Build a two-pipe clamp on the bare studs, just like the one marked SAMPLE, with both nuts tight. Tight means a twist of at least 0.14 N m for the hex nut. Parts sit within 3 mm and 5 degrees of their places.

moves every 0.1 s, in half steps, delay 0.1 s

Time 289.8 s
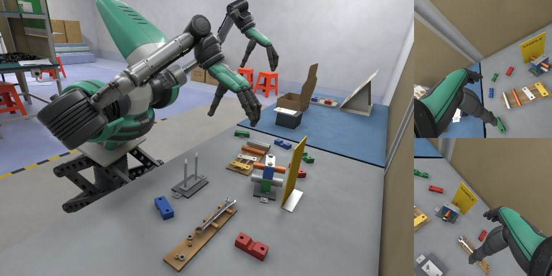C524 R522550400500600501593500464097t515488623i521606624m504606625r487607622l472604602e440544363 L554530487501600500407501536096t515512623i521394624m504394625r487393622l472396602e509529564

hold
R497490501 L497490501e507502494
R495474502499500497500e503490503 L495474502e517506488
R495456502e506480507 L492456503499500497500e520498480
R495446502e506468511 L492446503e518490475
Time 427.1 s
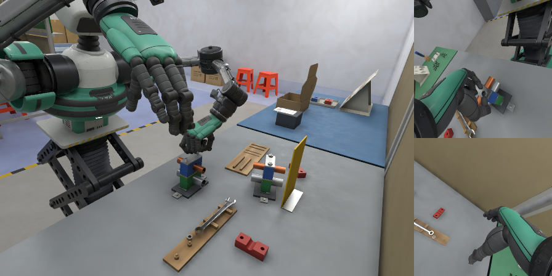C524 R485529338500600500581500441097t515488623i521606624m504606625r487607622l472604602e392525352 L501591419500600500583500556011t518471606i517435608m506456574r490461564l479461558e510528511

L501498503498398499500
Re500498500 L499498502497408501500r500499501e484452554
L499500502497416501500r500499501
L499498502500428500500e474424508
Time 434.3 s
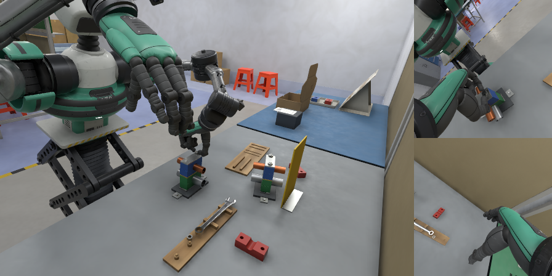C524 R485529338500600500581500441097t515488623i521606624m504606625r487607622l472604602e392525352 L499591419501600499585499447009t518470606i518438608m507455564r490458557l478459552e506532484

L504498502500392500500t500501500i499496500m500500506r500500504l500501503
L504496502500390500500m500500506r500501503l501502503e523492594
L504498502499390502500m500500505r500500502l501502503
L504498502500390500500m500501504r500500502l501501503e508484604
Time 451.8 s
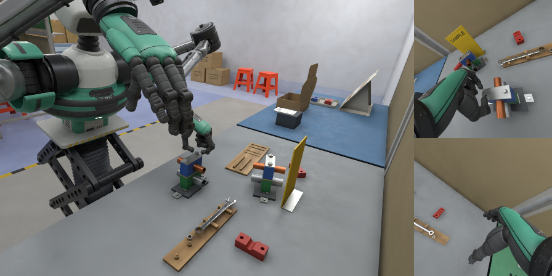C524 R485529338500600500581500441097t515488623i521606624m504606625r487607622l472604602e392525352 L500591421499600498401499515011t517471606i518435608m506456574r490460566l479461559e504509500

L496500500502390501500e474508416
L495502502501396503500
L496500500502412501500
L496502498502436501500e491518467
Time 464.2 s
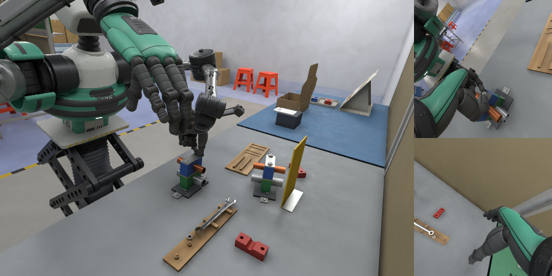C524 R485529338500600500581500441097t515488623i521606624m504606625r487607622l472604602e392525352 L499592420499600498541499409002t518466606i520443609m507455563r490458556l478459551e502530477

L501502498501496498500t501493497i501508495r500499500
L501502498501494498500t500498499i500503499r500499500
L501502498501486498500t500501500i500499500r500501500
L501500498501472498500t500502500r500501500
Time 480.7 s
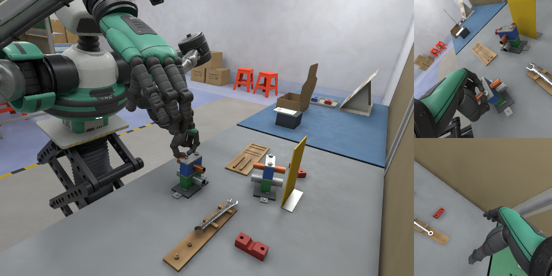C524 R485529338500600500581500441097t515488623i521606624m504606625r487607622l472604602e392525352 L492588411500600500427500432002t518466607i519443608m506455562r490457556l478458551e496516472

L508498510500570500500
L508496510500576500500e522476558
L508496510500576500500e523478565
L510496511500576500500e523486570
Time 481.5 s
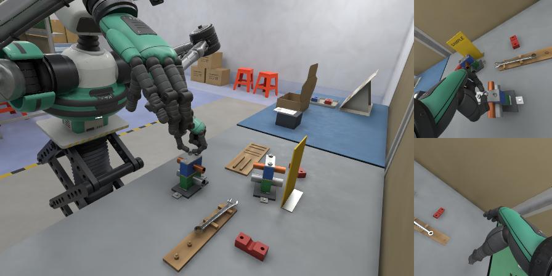C524 R485529338500600500581500441097t515488623i521606624m504606625r487607622l472604602e392525352 L496588415500600500407501536002t518466607i519443608m506455562r490457556l478458551e505511501

L506502507500544500500
L503512503500524500500
L499520502
L500520500
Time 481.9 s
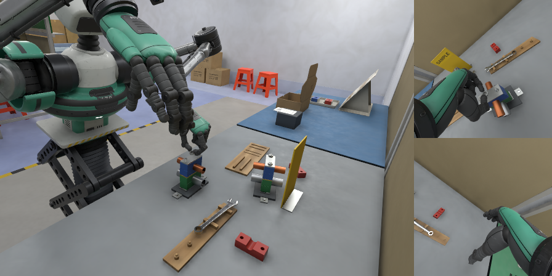C524 R485529338500600500581500441097t515488623i521606624m504606625r487607622l472604602e392525352 L497589416500600499420500560002t518466607i519443608m506455562r490457556l478458551e506513507

L500514500
L500506500498500499500
hold
hold
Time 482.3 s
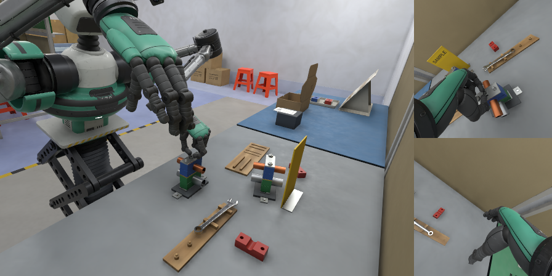C524 R485529338500600500581500441097t515488623i521606624m504606625r487607622l472604602e392525352 L497592416500600499420501560002t517466607i519444608m506455562r490457556l478458551e507514507

hold
Lt501496498i500504498
Lt500499499i500501499
Lt500501500i500499500
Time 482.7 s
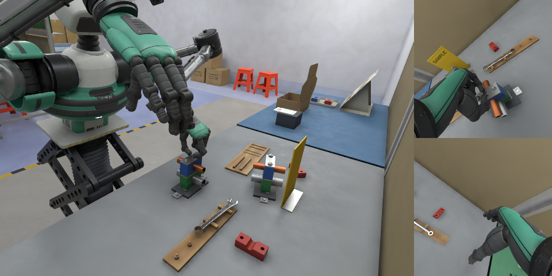C524 R485529338500600500581500441097t515488623i521606624m504606625r487607622l472604602e392525352 L497592416500600499420501559002t518466607i519444608m506455562r490457556l478458551e507514507

Lt500502500i500498500
Lt500503500i500498500
Lt500506500i499492500m500501505r500501502l500501503
Li499492500m500502507r500502506
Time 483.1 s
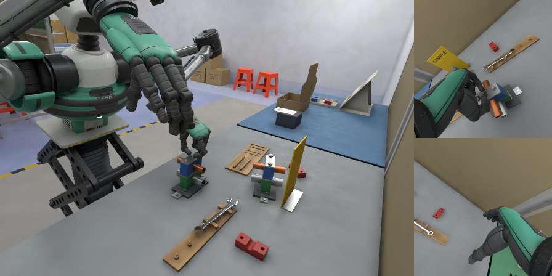C524 R485529338500600500581500441097t515488623i521606624m504606625r487607622l472604602e392525352 L497592416500600499420501559006t518469606i519441608m506455563r490457556l478459551e507514507

Lt500502500m500501508r500502504l501503504
Lm500500506r500503504l501501504
Lm500500504r500502504l501501504
Lm500500503l500499503
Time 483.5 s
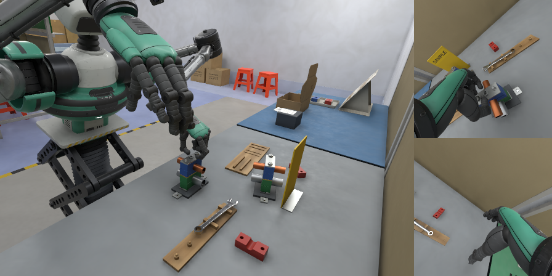C524 R485529338500600500581500441097t515488623i521606624m504606625r487607622l472604602e392525352 L497592416500600499420501559012t518472606i518434608m506457572r490460562l479461557e507514507

Ll500500502
Lr500499501
L500494500r500499501
L500488500r500499501
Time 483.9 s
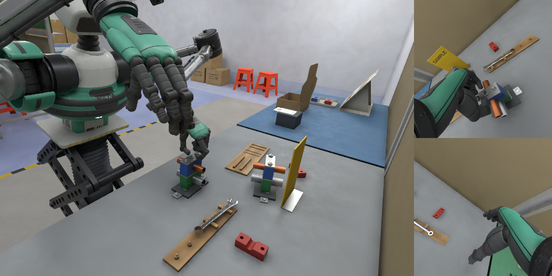C524 R485529338500600500581500441097t515488623i521606624m504606625r487607622l472604602e392525352 L497592416500600499420501559012t518472606i518434608m506457574r490460565l479461559e507514507

L499486502r500500501
L499486502
hold
hold
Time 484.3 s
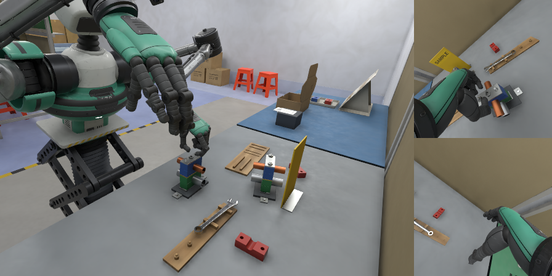C524 R485529338500600500581500441097t515488623i521606624m504606625r487607622l472604602e392525352 L497589416500600499420501559012t518472606i518434608m506457574r490460566l479461559e506513508

hold
L498502499500490500500
L495506498500480500500
L495510496500480500500
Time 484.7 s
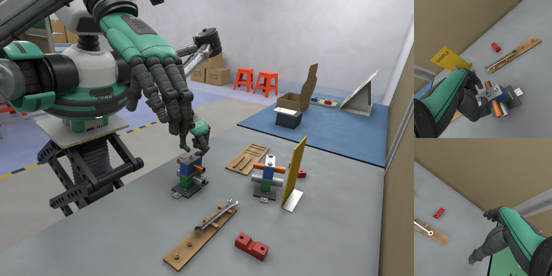C524 R485529338500600500581500441097t515488623i521606624m504606625r487607622l472604602e392525352 L497590416500600499415501553012t518472606i518434608m506457574r490460566l479461559e506513505

L497510497500484500500e494496473
L498512499
L497512501
L499508502
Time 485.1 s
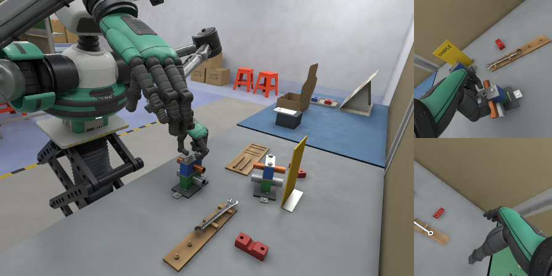C524 R485529338500600500581500441097t515488623i521606624m504606625r487607622l472604602e392525352 L496592415500600499412501547012t518472606i518434608m506457574r490460566l479461559e506513502

hold
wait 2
Lt500495500i500505500
hold
Li501505500
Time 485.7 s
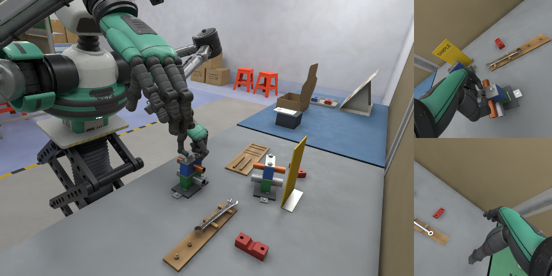C524 R485529338500600500581500441097t515488623i521606624m504606625r487607622l472604602e392525352 L496593415500600499412501547010t518471606i518435608m506457574r490460566l479461559e506514502

Li501505500
Lt500499500i501505500
Lt500498500i500505500
Lt500501499i500501499
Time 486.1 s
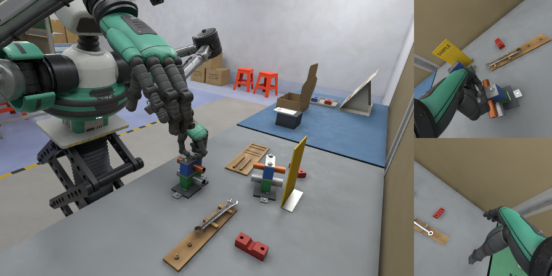C524 R485529338500600500581500441097t515488623i521606624m504606625r487607622l472604602e392525352 L496593415500600499412501547003t518467606i519441608m506457574r490460566l479461559e506514502

Lt500498498i500502498m500500498r500499499l500500499
Lt501497498i501504497m500500497r500500497l501500497
Lm500500497
L500494500t500496499i501505498m500500497r500500497l501499497
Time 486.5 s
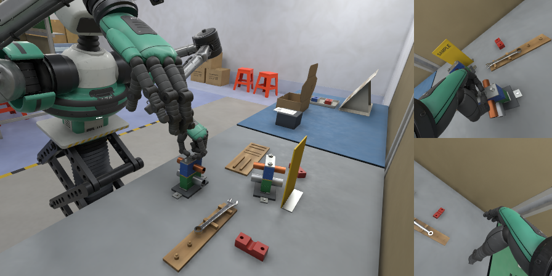C524 R485529338500600500581500441097t515488623i521606624m504606625r487607622l472604602e392525352 L496593415500600499412501547002t518466606i519442608m506457572r491460564l479461557e506514502

L500488500m500500497r500500497
L500482500m500500497l500500498
L500480500m500500497r499500497l500500498
L496482498502496501500
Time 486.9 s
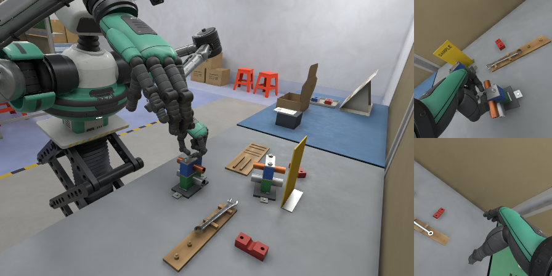C524 R485529338500600500581500441097t515488623i521606624m504606625r487607622l472604602e392525352 L496590415500600499412501547002t518466606i519443608m506457568r491460560l479460555e506513503

L494486495502490501500m500500497r500499497l500499498
L492492490501482498500
L488496483501474498500
L484500482500470500500m500499498r499499499l500499499
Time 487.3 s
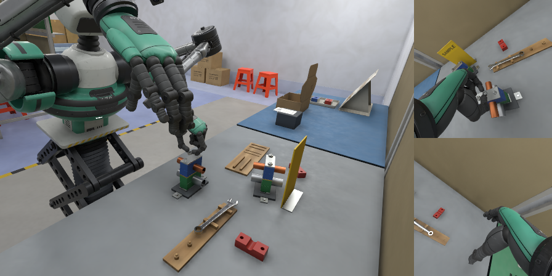C524 R485529338500600500581500441097t515488623i521606624m504606625r487607622l472604602e392525352 L495588414500600499408501538002t518466607i519443608m506457565r490459557l479459552e504511496

L486502483500470500500e485494451
L491502487500478500500e488496464
L494500493m500499499r500499499
hold
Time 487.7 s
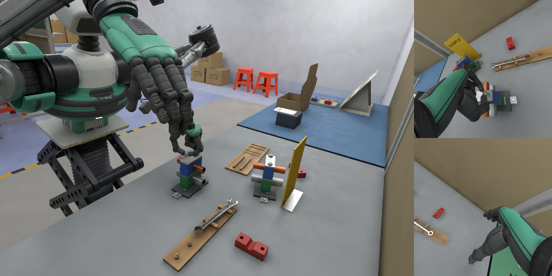C524 R485529338500600500581500441097t515488623i521606624m504606625r487607622l472604602e392525352 L493588410500600499402500520002t518466607i519443608m506456563r490458557l478458552e502511489

hold
hold
L503506503
L505512504
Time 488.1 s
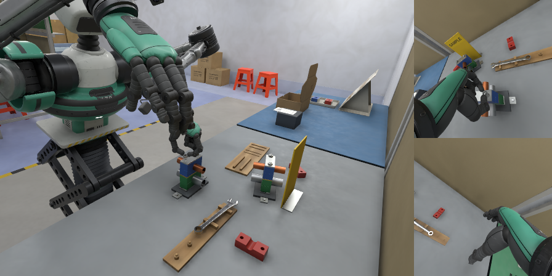C524 R485529338500600500581500441097t515488623i521606624m504606625r487607622l472604602e392525352 L492588410500600499402500521002t518466607i519443608m506455563r490458556l478458551e502511489

L503512503
L500510500
L500506500
hold
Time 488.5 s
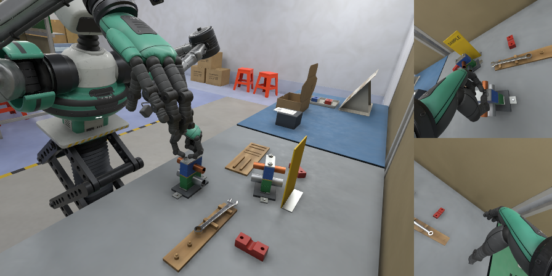C524 R485529338500600500581500441097t515488623i521606624m504606625r487607622l472604602e392525352 L493590411500600499402501521002t517466606i519443608m506455563r490458556l478458551e503512489

hold
L501504498500514500500
L503504499500534500500
L503504497500554500500e513500548
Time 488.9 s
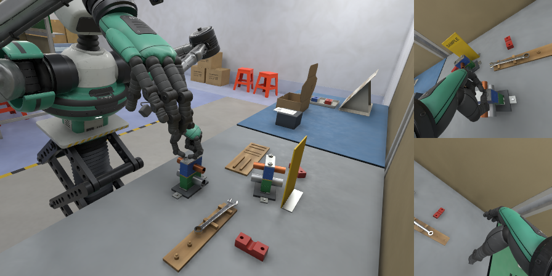C524 R485529338500600500581500441097t515488623i521606624m504606625r487607622l472604602e392525352 L493590411500600499405501532002t517466606i519443608m506455563r490458556l478458551e504513492

L503504497500572500500
L503504497500594500500e518514581
L502504495502606501500
L502504496500598500500e506508560
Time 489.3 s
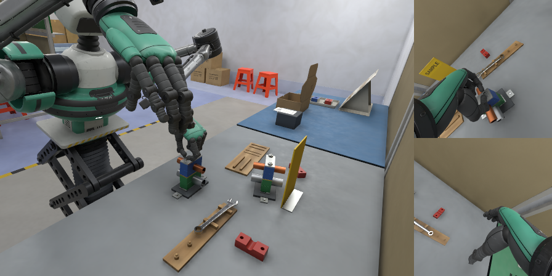C524 R485529338500600500581500441097t515488623i521606624m504606625r487607622l472604602e392525352 L493590410500600500444500583002t517466606i519443608m506455563r490458556l478458551e507514507

L499504497499586502500e500496539
L499504497499578502500
L500502496497572501500
L499502497498570499500e516560507
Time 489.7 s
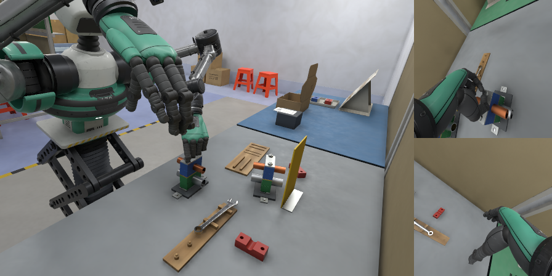C524 R485529338500600500581500441097t515488623i521606624m504606625r487607622l472604602e392525352 L493590409500600500500500600002t518466606i519443608m506455563r490458556l478458551e508516513

L497502497498570499500e521586507
L497504497500576500500t501496498r500499499e518604490
L496504498500588500500e510604467
L496504498499600502500
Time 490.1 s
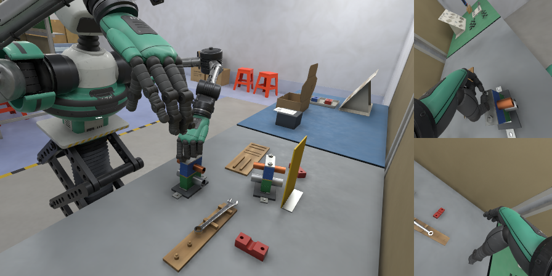C524 R485529338500600500581500441097t515488623i521606624m504606625r487607622l472604602e392525352 L493590408501600500547500588002t518466606i519443608m506455563r490457556l478458551e511531513

L496504500501610503500
L493504501502616501500
L492504503500618500500e477508395
L494504504499616502500e469490394
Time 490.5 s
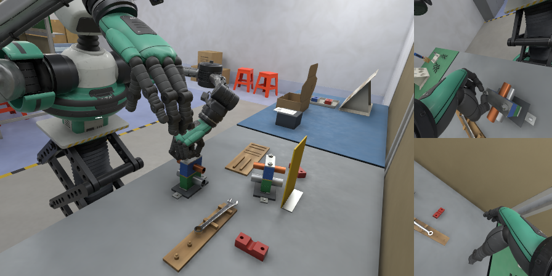C524 R485529338500600500581500441097t515488623i521606624m504606625r487607622l472604602e392525352 L492591408501600499599499515002t518466606i519443607m506455563r490457556l478458551e508542491

L495504506502616501500
L495504506501618498500e456488408
L497504507500618500500e458472424
L499504508502612501500e463468441
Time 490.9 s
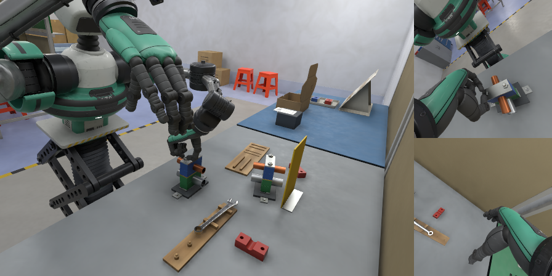C524 R485529338500600500581500441097t515488623i521606624m504606625r487607622l472604602e392525352 L491591409500600498575499434002t518466606i519443607m506455563r490457556l478458551e500538472

L499504508503594499500e472468461
L499504506503568499500e481470478
L500504504501536498500i500504499
L500504504500512500500
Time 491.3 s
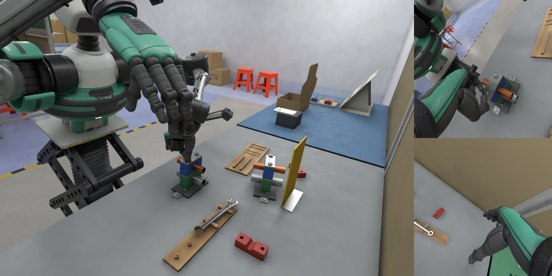C524 R485529338500600500581500441097t515488623i521606624m504606625r487607622l472604602e392525352 L491591409501600499533499406002t518466606i519443608m506455563r490457556l478458551e496532466

hold
L501504503
Lt500497498i500502499
L504502502500498500500t500499500i500501500
L506500501500492500500t500501500i500499500
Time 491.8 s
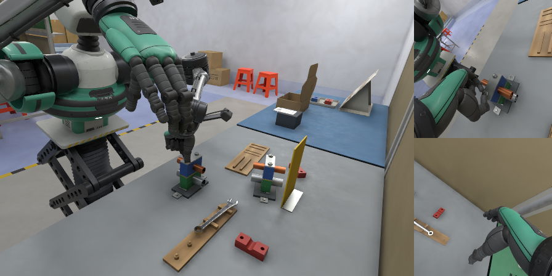C524 R485529338500600500581500441097t515488623i521606624m504606625r487607622l472604602e392525352 L491591409500600499532499405003t517466606i518443608m506455562r490457556l478458551e496532466

L504500500500484500500t501502500i500498500
L503500499500470500500t501503500i500498500
L501500498500444500500t500503500i500497500e511504514
L501500498500422500500t499504500i499494500m500501505r500502504l500501502
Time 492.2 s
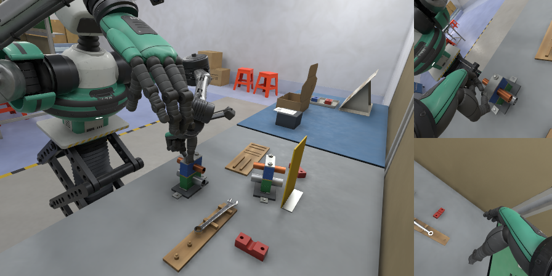C524 R485529338500600500581500441097t515488623i521606624m504606625r487607622l472604602e392525352 L492591409500600499555499416007t518469606i518440608m506455562r490457556l478458551e497533468

L503498499500406500500t499502500i499494500m500502507r500501503l501502506
L503498499500394500500m500502507r500502506l500501504e539504568
L503498499499390502500m500500506r500501504
L502498501499390502500m500500505l500500502e540494595
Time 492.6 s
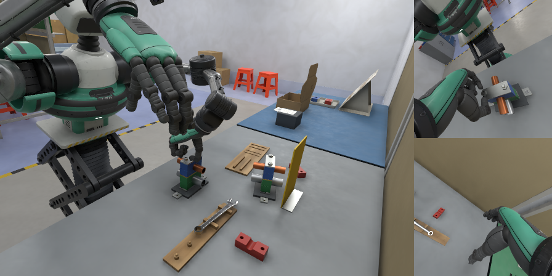C524 R485529338500600500581500441097t515488623i521606624m504606625r487607622l472604602e392525352 L492591409501600500595499468011t517472606i517435608m506457570r490459561l478460556e502535476

L504498502499390502500r500500502
L504498502498390499500r500500502e527480606
L504498502498392499500r500500502l500500502
L501498503497392501500r500500502e506462593
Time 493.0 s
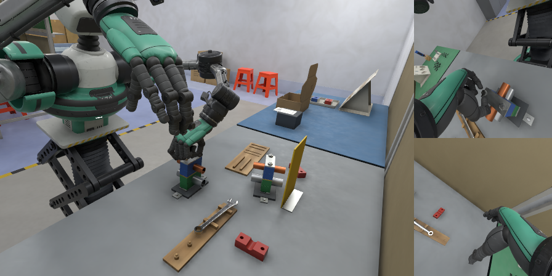C524 R485529338500600500581500441097t515488623i521606624m504606625r487607622l472604602e392525352 L493591409500600500583500556011t517471606i517434608m506457574r490460564l478460558e510531502

L501498503497398501500r500500502l501500501
L499498502498404499500l501501501e487424544
L499498502498420499500
L499496502498434499500e471414500
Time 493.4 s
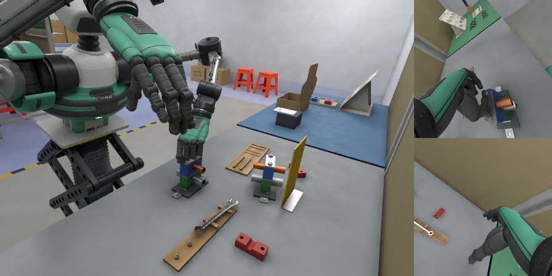C524 R485529338500600500581500441097t515488623i521606624m504606625r487607622l472604602e392525352 L493590409500600499532501595011t517471606i517434608m506457574r490460566l479461560e509521512

L501498503499440502500
L501500503500442500500e476448485
L498500504502438501500e495490491
L499500502500434500500e510520493
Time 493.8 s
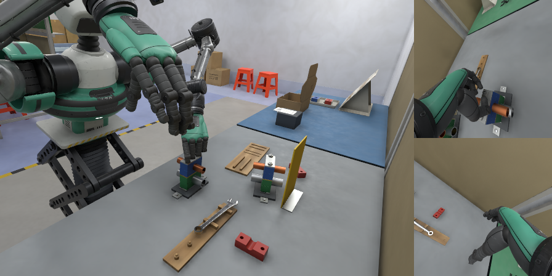C524 R485529338500600500581500441097t515488623i521606624m504606625r487607622l472604602e392525352 L493591410500600500482500598011t517471606i517434608m506457574r490460566l479461560e503506510

L502498501498432499500e517536492
L500498500500418500500e514534469
L500498500500402500500
L496498498500394500500e484494409
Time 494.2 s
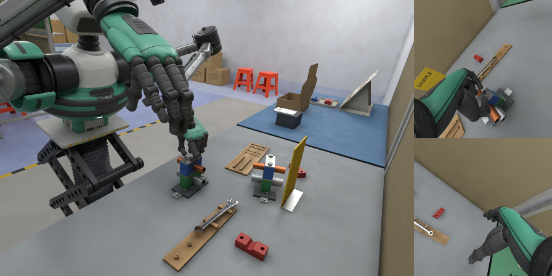C524 R485529338500600500581500441097t515488623i521606624m504606625r487607622l472604602e392525352 L493590410499600499436501577011t517471606i517434608m506457574r490460566l479461560e506512507

L494500499500390500500
L493500501502390501500e471502399
L495502502504390502500
L495502502504390502500e465516412
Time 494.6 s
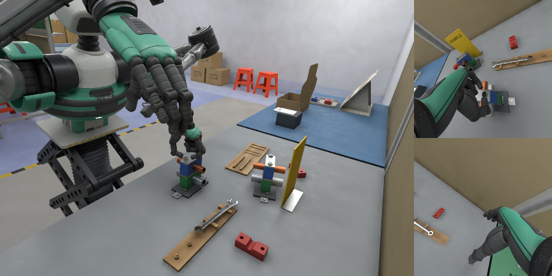C524 R485529338500600500581500441097t515488623i521606624m504606625r487607622l472604602e392525352 L493590410500600498400500495011t517471606i517434608m506457574r490460566l479461560e500513483

L493502501502392501500e465514423
L495500498502404501500
L496500498502422501500e479520455
L497500501502452501500
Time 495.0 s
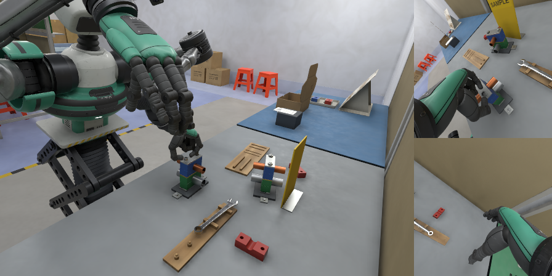C524 R485529338500600500581500441097t515488623i521606624m504606625r487607622l472604602e392525352 L492591410500600499428499431011t517471606i517434608m506457574r490460566l479461560e495516470

hold
L500498500500496500500
hold
Lt500498500i500502500
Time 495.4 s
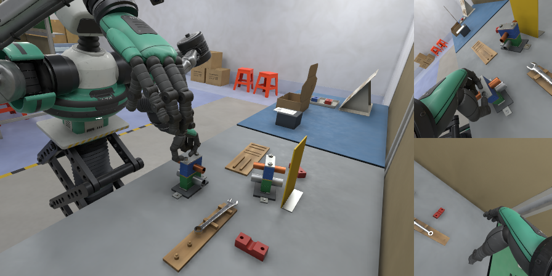C524 R485529338500600500581500441097t515488623i521606624m504606625r487607622l472604602e392525352 L492591410500600499434500425011t517471606i517434608m506457574r490460566l479461560e494517469

L500502500500502500500t500495500i500505500
hold
L499502502500504500500i501505500
L499500502i501505500
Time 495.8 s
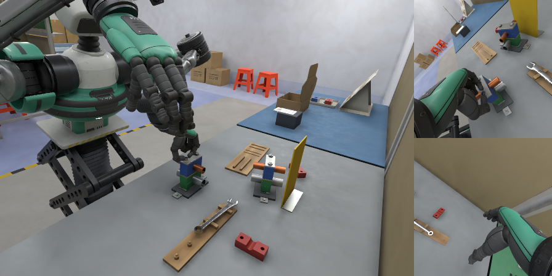C524 R485529338500600500581500441097t515488623i521606624m504606625r487607622l472604602e392525352 L492591410500600499433500426004t517467606i518439608m506457574r490460566l479461560e494517469

L499498502500510500500t500499500i501505500
L500498500500520500500t500503500i500505500
L500500500500538500500t500499499i500503498l500500499
L500500500500554500500t501497498i501503497m500500498r500500498l500500498
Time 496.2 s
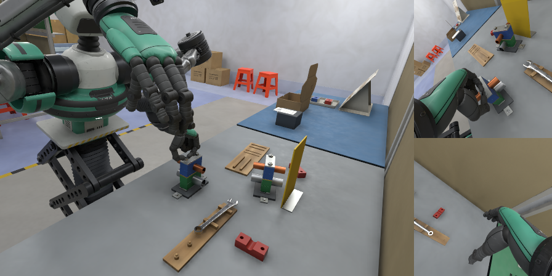C524 R485529338500600500581500441097t515488623i521606624m504606625r487607622l472604602e392525352 L492591410500600499422500438003t517468606i518443609m506457574r490460566l479461560e495516471

L502500501499574502500t501496498i501504497m500500497r500500497l500500497e513472539
L503500499500592500500i501505498m500500497r500500497
L503500499500604500500t500496498i501506497m500500497r500500497l501499498
L503500499500610500500t500495498i501507497m500500497l501499498e531484587
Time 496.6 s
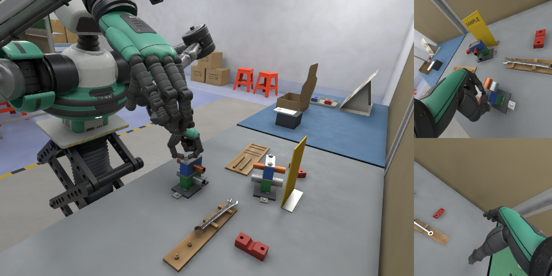C524 R485529338500600500581500441097t515488623i521606624m504606625r487607622l472604602e392525352 L492591410500600499401500489002t518466606i518442608m506457571r490460563l479461557e498511478

L503500499500612500500m500500497r500499498l500499498
L501500498500610500500t501494497i501508496m500500497r500499498l500499498e528502598
L500502500499608502500
L500502500499608502500t502493496i502509495m500499498r500499498l500499498e517516584
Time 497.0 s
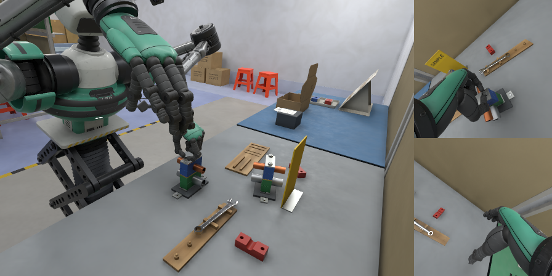C524 R485529338500600500581500441097t515488623i521606624m504606625r487607622l472604602e392525352 L493591410500600500425500566002t517466606i518442608m506457567r490459560l479459554e504510498

L500500500498594499500e506506560
L500500500498576499500t502492496i502510495m500499498r499499498l500499498e500500533
L500500500499566502500
L500500500499564502500m500499498r500499498
